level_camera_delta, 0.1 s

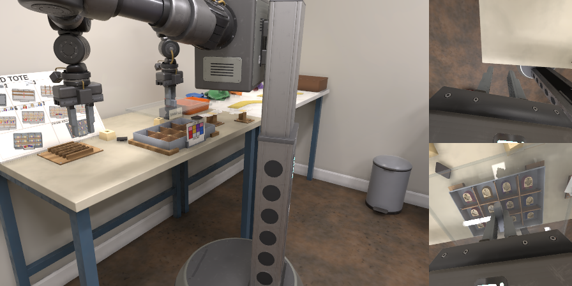R -175 273 1272, 0 100 1, 58 0 81, 14. L -349 254 816, 0 100 0, 70 0 72, 32. Base. Camera 425, 0 33 94, 100 -1 0

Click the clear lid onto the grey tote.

R511513487499500500487 L500500501 B500500500
